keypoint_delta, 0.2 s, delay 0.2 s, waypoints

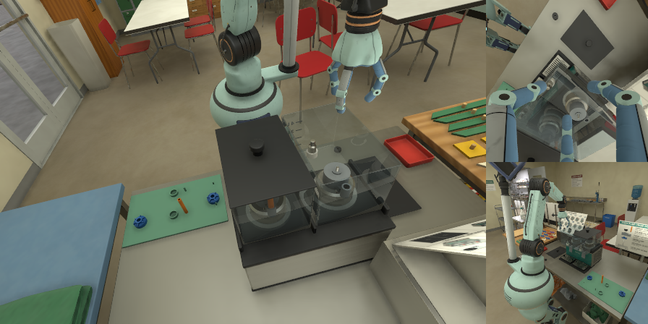R 203 323 500, 0 100 0, 41 0 -91, 72, tips 0 -45 147, 38 22 147, -38 22 147. Base. Camera 1418, -10 70 70, 99 15 0

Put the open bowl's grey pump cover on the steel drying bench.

R461503398497500503502499495t500499500i501501500m500500500 B500500500
